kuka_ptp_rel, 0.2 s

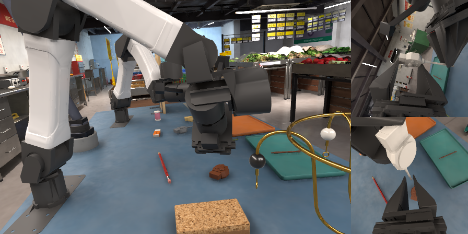R joints -11 16 107 52 43 97, 434 -213 118, 20 71 -68, 97 -26 1, 18. L joints 52 35 106 -57 105 94, 447 -185 191, 80 -59 9, 1 -13 -99, 47. Camera 360 -707 274, -4 96 -26, 100 2 -8

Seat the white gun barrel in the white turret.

R: PTP_REL {A1 -1.02, A2 0.03, A3 -0.99, A4 2.54, A5 -0.20, A6 -1.47}
L: PTP_REL {A1 0.00, A2 0.00, A3 -0.46, A4 0.00, A5 0.00, A6 -0.02}
L: GRIP(44.6)
